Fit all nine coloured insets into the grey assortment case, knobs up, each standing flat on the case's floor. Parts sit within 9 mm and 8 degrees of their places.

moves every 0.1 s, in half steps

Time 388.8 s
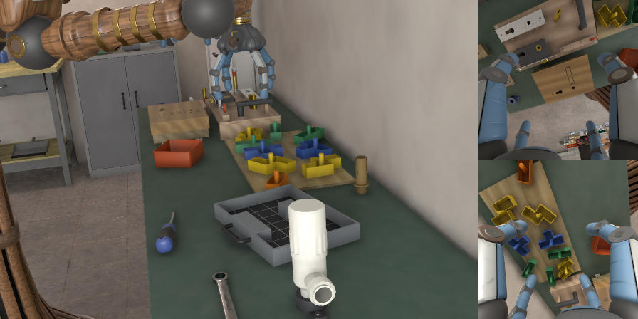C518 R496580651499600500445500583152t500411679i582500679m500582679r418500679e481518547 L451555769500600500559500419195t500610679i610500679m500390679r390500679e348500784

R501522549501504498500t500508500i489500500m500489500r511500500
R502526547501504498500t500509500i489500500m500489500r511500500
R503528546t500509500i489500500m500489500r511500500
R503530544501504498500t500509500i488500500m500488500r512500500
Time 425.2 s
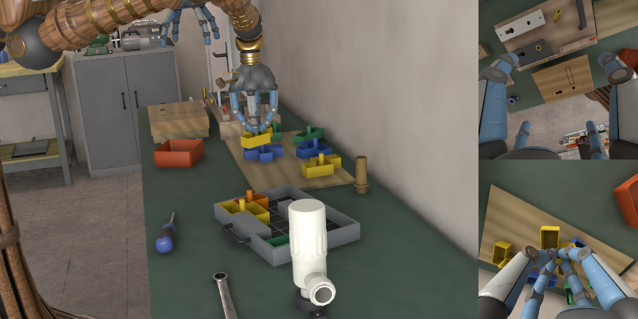C518 R503606641500600501513499599007t500487678i513500678m500514678r487500678e476500546 L451555769500600500559500419195t500610679i610500679m500390679r390500679e348500784

R509498391498506499500e461498420
R509498393e457494425
R508496390499504502500e454494428
R508496390498504499500i473501481m499473481r527499481e452496432
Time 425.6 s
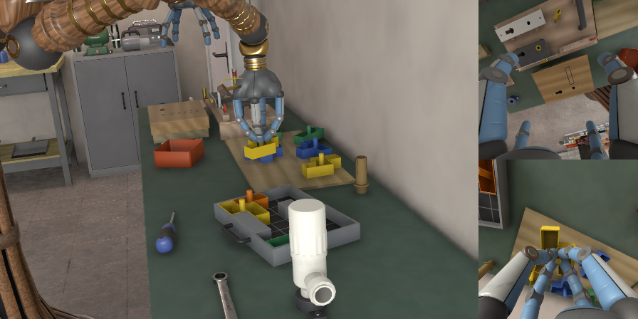C518 R505606617500600501516499599007t500487678i513500678m500514678r487500678e465498527 L451555769500600500559500419195t500610679i610500679m500390679r390500679e348500784

R509498391498504499500e451498436
R509498391500504500500e448498439
R509498391500504500500e446498442
R507498392498504499500
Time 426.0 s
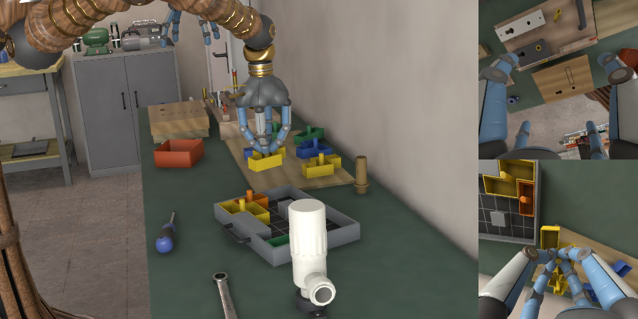C518 R508606592500600501519499598007t500487678i513500678m500514678r487500678e452497511 L451555769500600500559500419195t500610679i610500679m500390679r390500679e348500784

R507498396498504499500
R507500405498504499500e457506461
R505510421497504501500e473508475
R505522440e483516481
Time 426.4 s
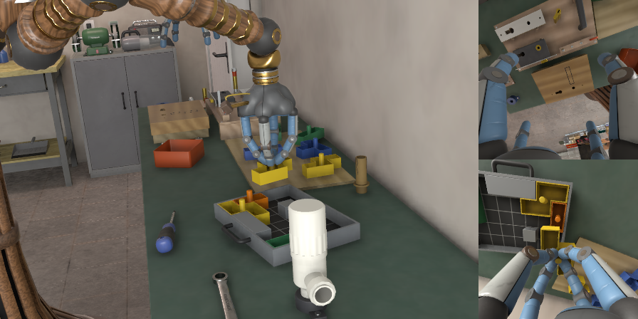C518 R510607571500600500522500598007t500487678i513500678m500514678r487500678e441498501 L451555769500600500559500419195t500610679i610500679m500390679r390500679e348500784

R503528461500502500500e495520490
R502528477
R498520493
R496510499
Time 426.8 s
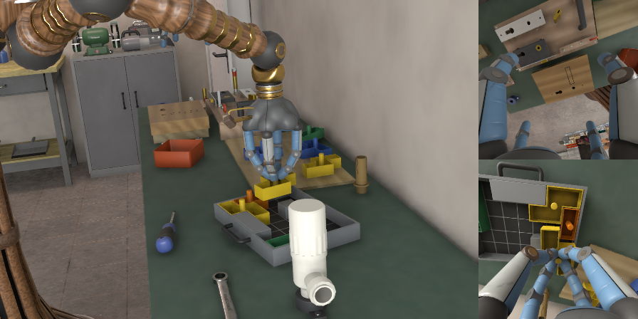C518 R511613565500600500523500597007t500487678i513500678m500514678r487500678e440502499 L451555769500600500559500419195t500610679i610500679m500390679r390500679e348500784

R496504501
R496502501
R497500501
hold
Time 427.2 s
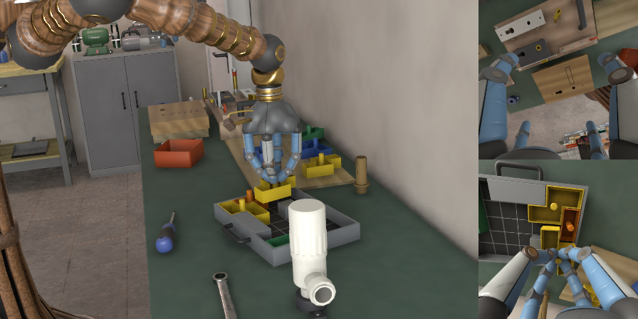C518 R511614565500600500523500597007t500487678i513500678m500514678r487500678e440503499 L451555769500600500559500419195t500610679i610500679m500390679r390500679e348500784

R497498501
hold
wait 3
R495496502
hold
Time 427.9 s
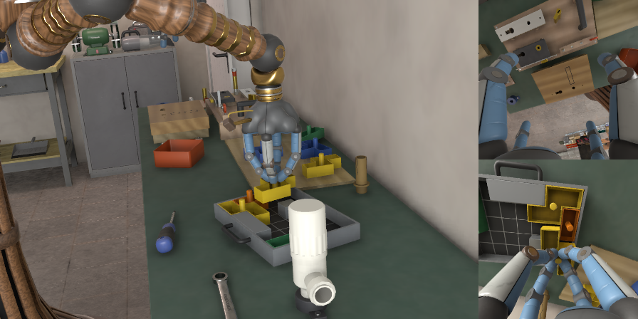C518 R510614565500600500523500597007t500487678i513500678m500514678r487500678e440503499 L451555769500600500559500419195t500610679i610500679m500390679r390500679e348500784

hold
hold
R497502501499504497500
R496506501498508495500
R496512501
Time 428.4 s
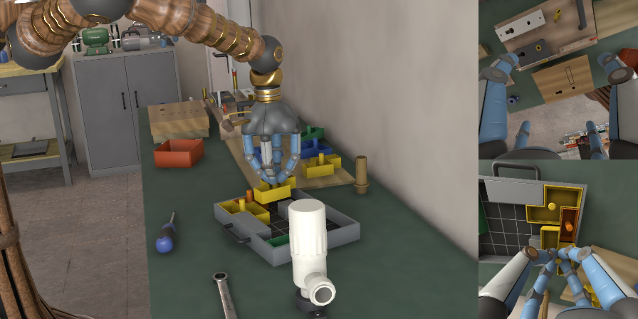C518 R510615565502600499526500597007t500487678i513500678m500514678r487500678e440503499 L451555769500600500559500419195t500610679i610500679m500390679r390500679e348500784

R498516499
R497520501
R497522501e511512504
R497520501
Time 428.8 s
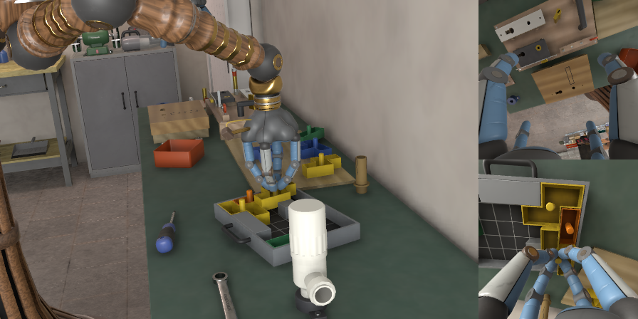C518 R510620565502600499526500597007t500487678i513500678m500514678r487500678e441505499 L451555769500600500559500419195t500610679i610500679m500390679r390500679e348500784

R496514501
R496510501
R496506501
hold
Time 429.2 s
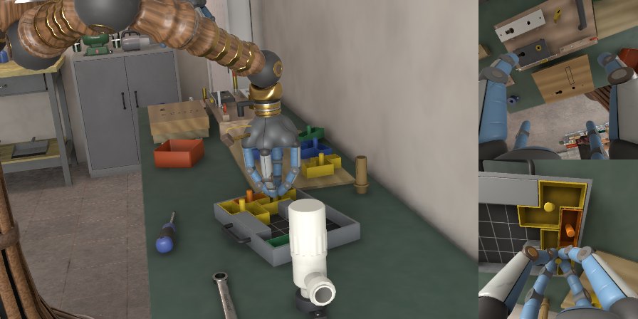C518 R510623566502600499526500597007t500487678i513500678m500514678r487500678e442507499 L451555769500600500559500419195t500610679i610500679m500390679r390500679e348500784

hold
hold
R498498499t500509495i486500492m500486492r514499492
R498500499t500500499i499500500m500499500r501500500
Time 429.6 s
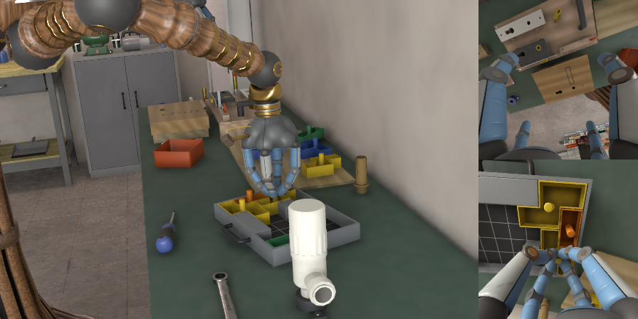C518 R510623565502600499526500597007t500487678i513500678m500514678r486500678e442507499 L451555769500600500559500419195t500610679i610500679m500390679r390500679e348500784

Rt500499500i501500500m500501500r499500500
Rt500499500i501500500m500501500r499500500
Rt500499500i502500499m500502499r498500499
R497498501t500498499i503500499m500502499r498500499
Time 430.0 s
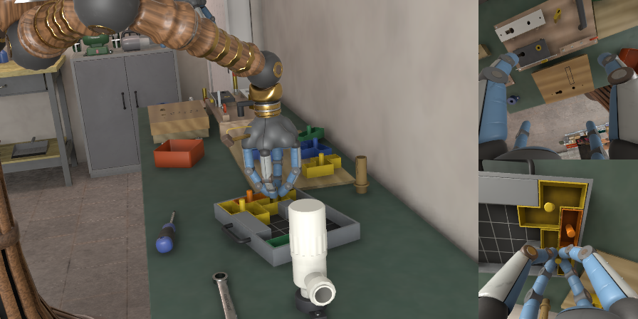C518 R510623565502600499526500597012t500485678i515500678m500516678r484500678e442507499 L451555769500600500559500419195t500610679i610500679m500390679r390500679e348500784

R497488501t500492500i508500500m500507500r493500500
R497474503i509500500
R499460508500502500500i506500501m500505501
R500456517i502500501e508474513
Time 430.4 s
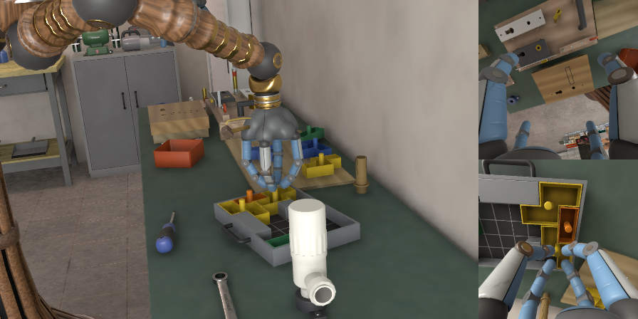C518 R510617567502600499527500596025t500477678i523500678m500522679r478500679e441505499 L451555769500600500559500419195t500610679i610500679m500390679r390500679e348500784

R507460534501502498500
R513470553501504498500
R518484574501506498500
R521494590501506498500e565506555
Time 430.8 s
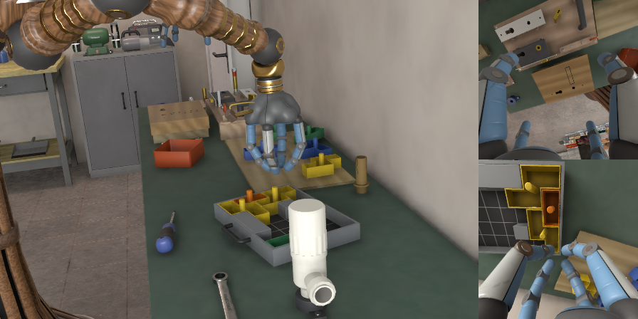C518 R514612580503600500530499595026t500477678i523500679m500523679r477500679e447502505 L451555769500600500559500419195t500610679i610500679m500390679r390500679e349500784

R522498599503506499500e569506563
R523498602503506497500
R523496602501506496500
R523496602501506496500e563514574
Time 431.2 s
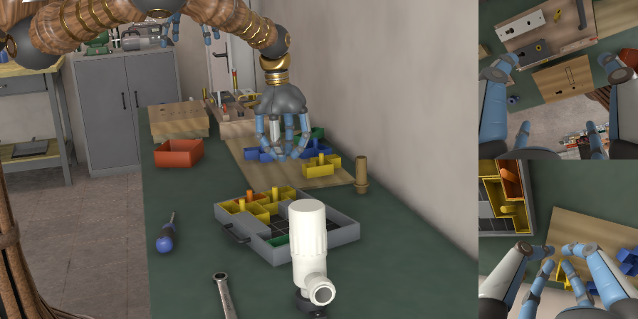C518 R520612603505600500535498594026t500477678i523500679m500523679r477500679e461504519 L451555769499600500559500419195t500610679i610500679m500390679r390500679e348500784

R524498604503508497500e560512577
R524498604503508497500e556514580
R523498602501506496500e552518580
R523498602502506494500e548516585
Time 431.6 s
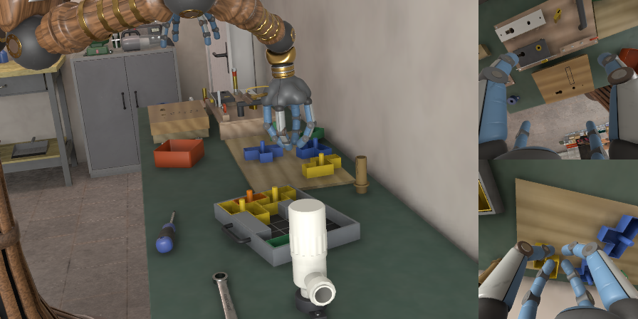C518 R526613626506600501540496592026t500477678i523500679m500523679r477500679e473506536 L451556769499600500559500419195t500610679i610500679m500390679r390500679e348500784

R523496602502506494500
R523496602501506496500
R523498602503508497500e537520592
R525498602503508497500e532518594
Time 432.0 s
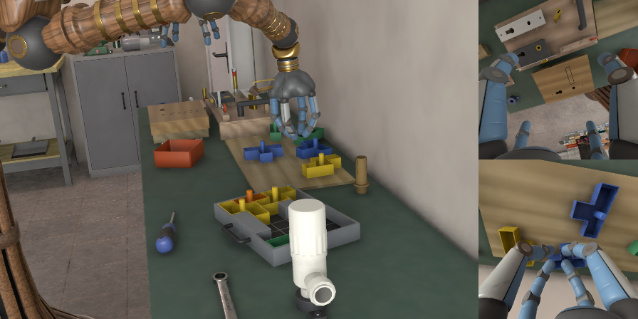C518 R532613648508600502545494589026t500477678i523500679m500523679r477500679e482509555 L451555769500600500559500419195t500610679i610500679m500390679r390500679e348500784

R525496602502506494500e529520597
R523496602502506494500e524524598
R523496602502506494500e519524600
R523498602501506496500e513524605
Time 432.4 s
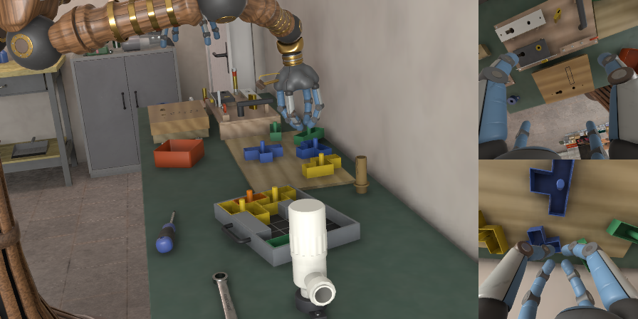C518 R538612671511599502549492587026t500477678i523500679m500523679r477500679e487513575 L451555769499600500559500419195t500610679i610500679m500390679r390500679e348500784

R522498597501506496500e509524605
R521498588502506494500
R516500574502506494500
R510504555501504496500
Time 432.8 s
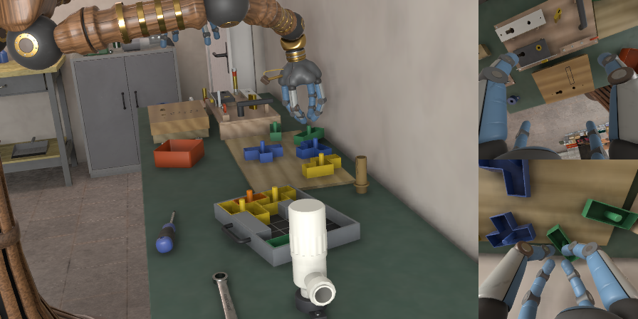C518 R543613690513599502553491584026t500477678i523500679m500523679r477500679e488517595 L451556769500600500559500419195t500610679i610500679m500390679r390500679e348500784

R507506534
R504508518501502498500
R502508505
R497506501
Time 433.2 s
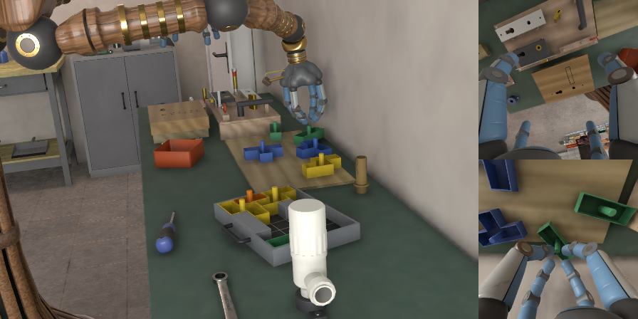C518 R544615694513599502554491584026t500477678i523500679m500523679r477500679e488520601 L451555769500600500559500419195t500610679i610500679m500390679r390500679e348500784

R498502499
hold
hold
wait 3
R497498497
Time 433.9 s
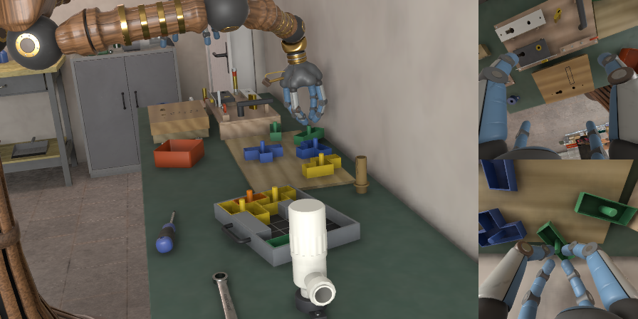C518 R544615694514599502554491584026t500477678i523500679m500523679r477500679e488520601 L451555769500600500559500419195t500610679i610500679m500390679r390500679e348500784

hold
hold
hold
R498510499t500504500i495500500m500495500r505500500
R498524499e498518512
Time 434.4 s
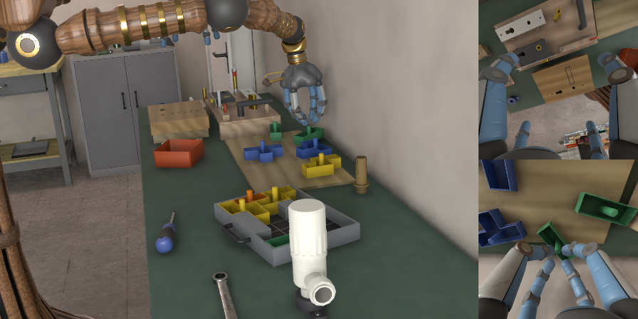C518 R544616694514599502554491584025t500478679i522500679m500522679r478500679e488521601 L451555769500600500559500419195t500610679i610500679m500390679r390500679e348500784

R499528497t500504500i495500500m500495500r505500500e499520515
R498524499t500504500i495500500m500495500r505500500e499520515
R496516499t500504500i495500500m500495500r505500500
R497510497t500504500i495500500m500494500r506500500
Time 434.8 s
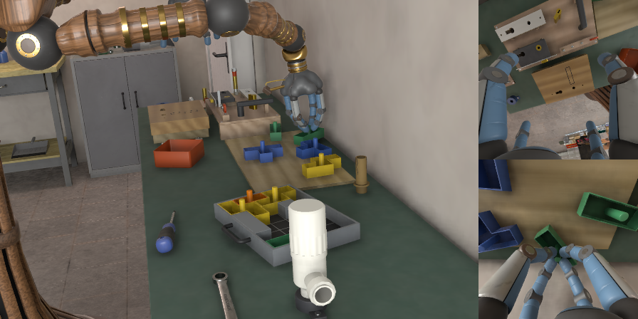C518 R544622694513599502554491584013t500483679i516500679m500516679r484500679e488523602 L451555769500600500559500419195t500610679i610500679m500390679r390500679e348500784

R499504497t500504501i494500500m500494500r506500500
Rt500503499i494500497m500494497r506500497
Rt500510494i483500490m500483489r517500489
Rt500517488i474500481m500473481r527500481
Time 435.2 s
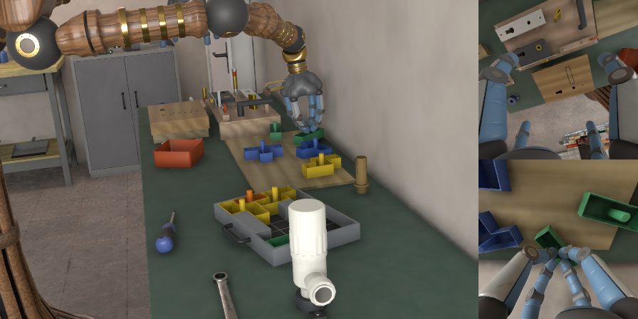C518 R544623693514599502554491584008t500486679i514500679m500514680r486500680e488524602 L451555769500600500559500419195t500610679i610500679m500390679r390500679e348500784

R498492499t500518487i472500479m500471479r529500479
R498478499i472500480
R498456499t500517489i473500481m501473481
R497440497r527501481e496470501
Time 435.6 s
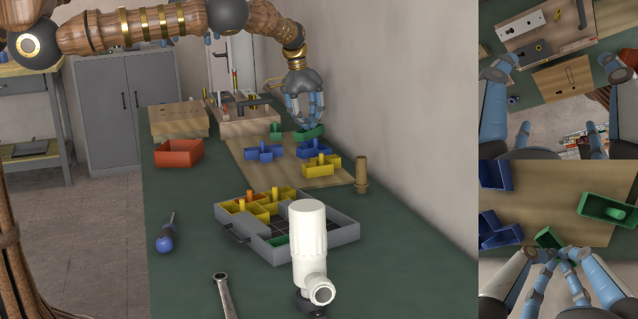C518 R544618693514599502554491584007t500486678i513500678m500513678r487499679e488522601 L451556769500600500559500419195t500610679i610500679m500390679r390500679e348500784

R497434490501498498500
R496440482500496500500
R496458463499492502500
R496478441499488502500
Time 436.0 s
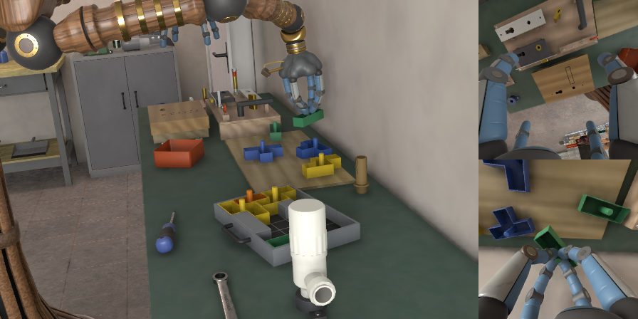C518 R544606689514599503551491586007t500486678i513500678m500513678r487500679e487514595 L451555769500600500559500419195t500610679i610500679m500390679r390500679e348500784

R496490418502482501500e501490426
R495496401502480501500e498490412
R495498390499478502500e493494408
R493498389499476502500e489502407
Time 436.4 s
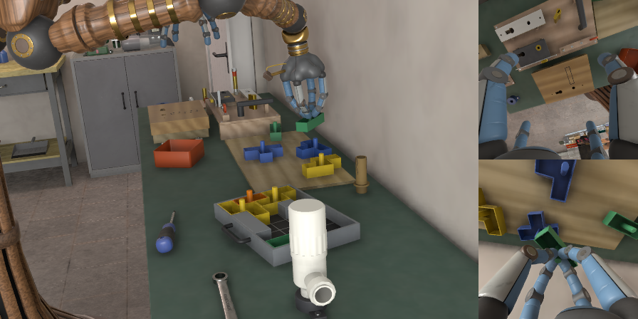C518 R543605669513599505538490592007t500486678i513500678m500513678r487500679e486510574 L451555769500600500559500419195t500610679i610500679m500390679r390500679e348500784

R493498389499476502500e484504407
R495498390499478502500e480498414
R495496390499478502500
R493498389497476501500
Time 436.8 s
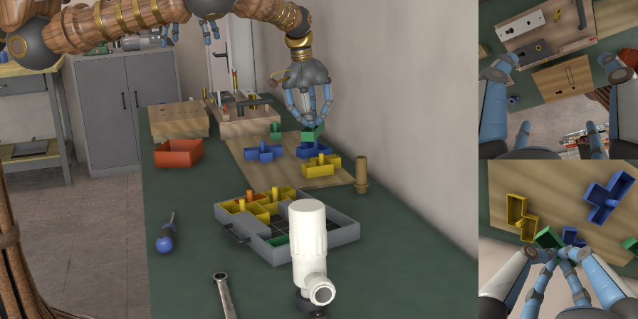C518 R542605644511599508521490597007t500486678i513500678m500513678r487500678e481509552 L451555769500600500559500419195t500610679i610500679m500390679r390500679e348500784

R493498389497476501500e469504421
R492498391499476502500e466504424
R492498391499478502500e463508425
R492498391500478500500e463508431
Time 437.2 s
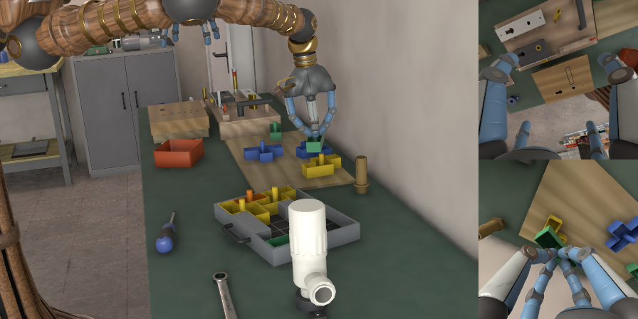C518 R541605619509599509502491600007t500486678i513500678m500513678r487500678e472510532 L451555769500600500559500419195t500610679i610500679m500390679r390500679e348500784

R495496390498476499500e460508435
R495498390497476501500e458510438
R492498391499478502500e459512443
R492498391499478502500e458510447
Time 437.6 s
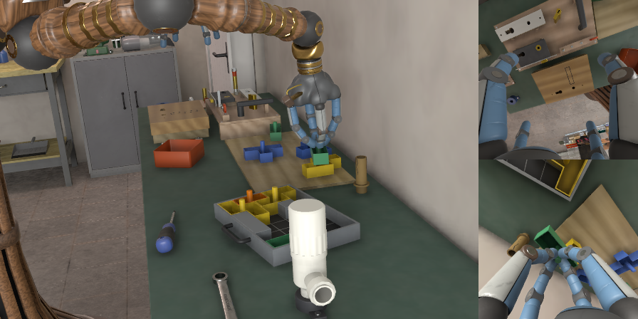C518 R540605595507599510484491598007t500486678i513500678m500513678r487500678e461511516 L451555769500600500559500419195t500610679i610500679m500390679r390500679e348500784

R493498389498476499500e458510451
R495498390498476499500e461512456
R494496392498478499500e460516458
R492498391497478501500e462516463
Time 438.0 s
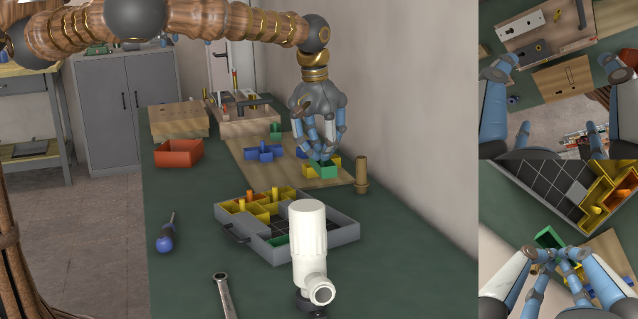C518 R539605570506599511467492594007t500486678i513500678m500513678r487500678e450513505 L451555769500600500559500419195t500610679i610500679m500390679r390500679e348500784

R493496389499476502500e465512468
R494496392500476500500e466512471
R494500398498478499500e469516474
R494504404498480499500e477514481
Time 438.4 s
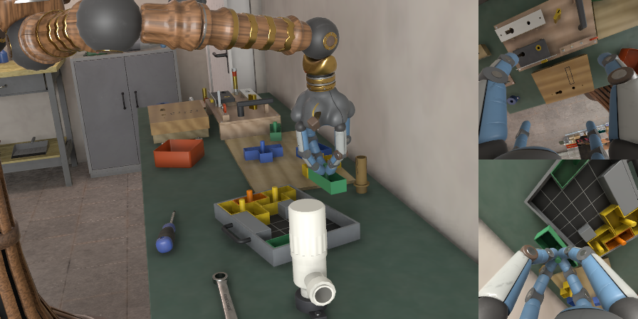C518 R538605546503599512451492587007t500486678i513500678m500513678r487500678e441516497 L451555769500600500559500419195t500610679i610500679m500390679r390500679e348500784

R495512420498484499500
R494522439498488499500
R496528463498490499500
R497528478
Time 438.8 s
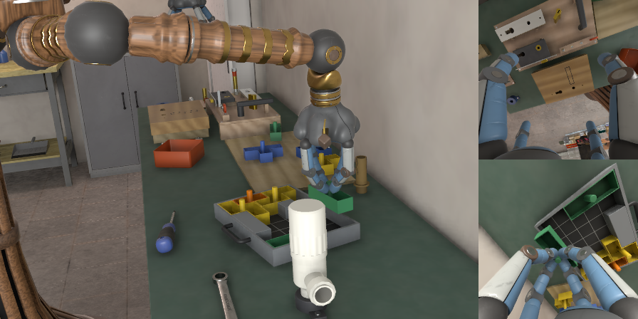C518 R538610532502599512442492581007t500486678i513500678m500513678r487500678e438520494 L451555769500600500559500419195t500610679i610500679m500390679r390500679e348500784

R496518492
R496510499
R496504501
R497502501
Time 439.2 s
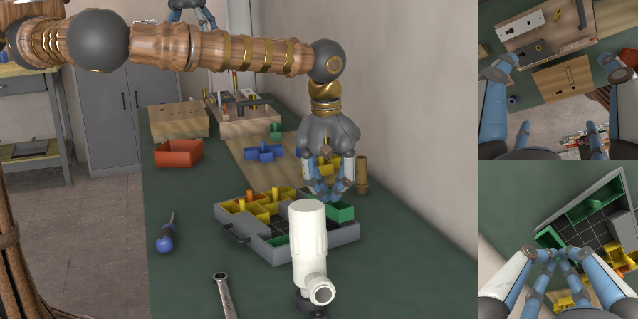C518 R538614531502599511441492581007t500486678i513500678m500513678r487500678e437523493 L451555769500600500559500419195t500610679i610500679m500390679r390500679e348500784

R498500499
hold
hold
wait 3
R497496503
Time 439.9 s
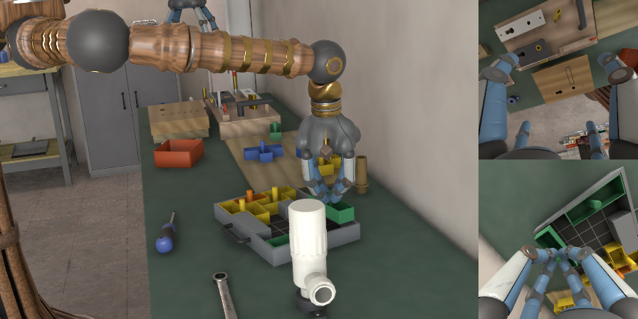C518 R538614531502599511441492581007t500486678i513500678m500513678r487500678e437523493 L451555769500600500559500419195t500610679i610500679m500390679r390500679e348500784

hold
hold
hold
R496502501
R495506502502500501500
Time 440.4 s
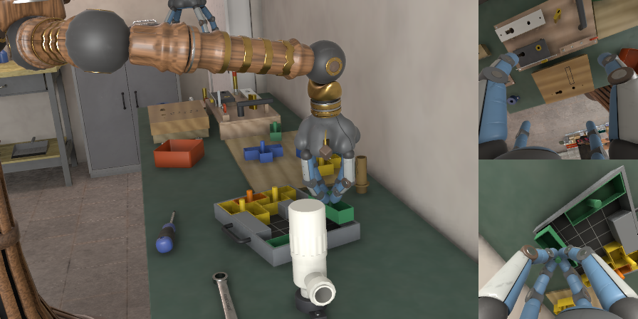C518 R537615531502599511441492581007t500486678i513500678m500513678r487500678e437523493 L451555769500600500559500419195t500610679i610500679m500390679r390500679e348500784

R497510503e509508505
R497514501e509508505
R498520499e511512506
R501522498e511518506
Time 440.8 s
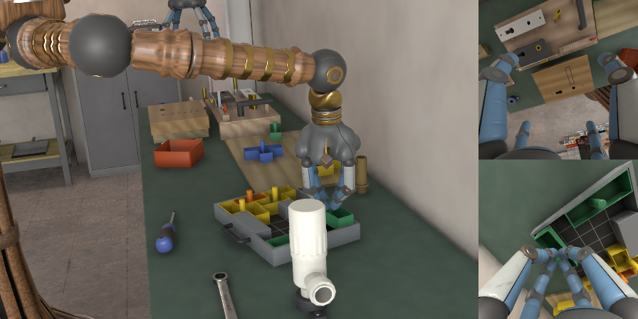C518 R538619531502599512441491581007t500486678i513500678m500513678r487500678e438525494 L451555769500600500559500419195t500610679i610500679m500390679r390500679e348500784

R503520499e512516508
R502516501 Le508502496
R499510502
R498502499
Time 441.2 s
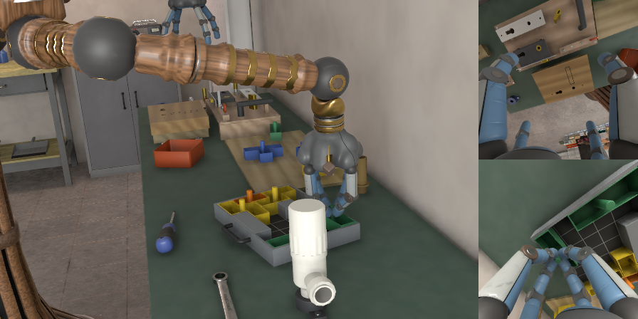C518 R538623531502599512441491581007t500486678i513500678m500513678r487500678e439526494 L451555769499600500559500419195t500610679i610500679m500390679r390500679e348500784

hold
R497498501
hold
hold
R498498499t500513492i479500486m500479486r521501486
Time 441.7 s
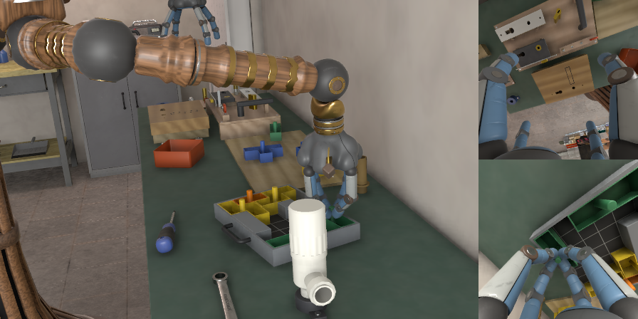C518 R539623531502599512441492581007t500486678i513500678m500513678r487500679e439527494 L451555769500600500559500419195t500610679i610500679m500390679r390500679e348500784

Rt500504498i493500496m500493496r508500496
Rt500499500i501500500m500501500r499500500
R497496501t500499500i501500500m500501500r499500500
R496494501t500498500i501500500m500501500r499500500
R496490501t500498499i502500499m500502499r498500499
R498482499t500494499i506500499m500507499r493500499
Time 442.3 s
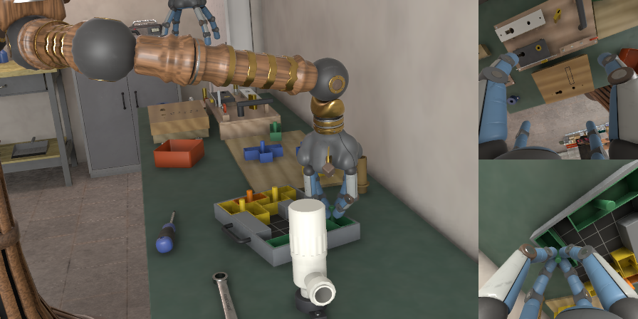C518 R538622531502599512442492581013t500483678i516500679m500515679r484500679e439526494 L451555769499600500559500419195t500610679i610500679m500390679r390500679e348500784

R497472501t500494501i508500500m500508500r492500500
R497462509500498500500t500496502i506500501r494500501
R498456518t500499501m500503501
R500462534498498499500
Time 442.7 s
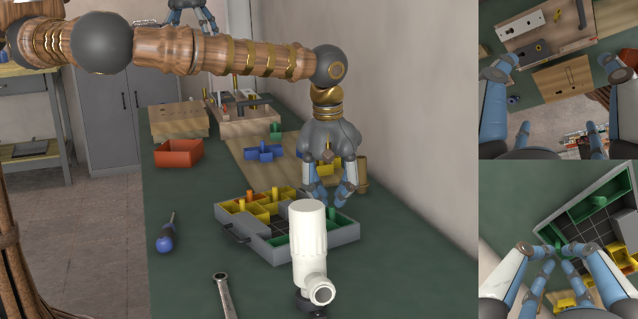C518 R538615533502599512441492580025t500478679i523500679m500523679r477500679e439523494 L451555769500600500559500419195t500610679i610500679m500390679r390500679e348500784

R500472553498496499500
R501486575497496501500t500499500e537486528
R502494590497494501500e547488536
R505496599497494501500e548496538
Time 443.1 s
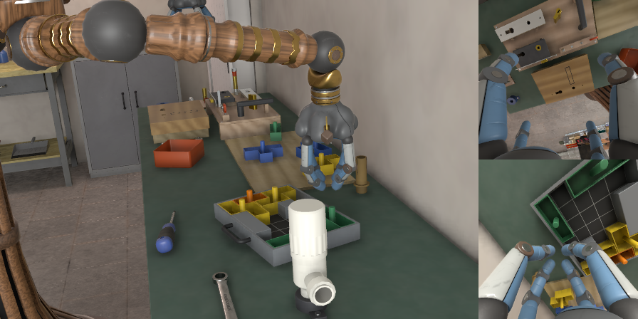C518 R539612548501600510438493578026t500477679i523500679m500523679r477500679e445520499 L451555769499600500559500419195t500610679i610500679m500390679r390500679e348500784

R504498601498494499500e549498541
R501498603498492499500e548500543
R500496600498494499500e553500549
R502498601498494499500e553500553
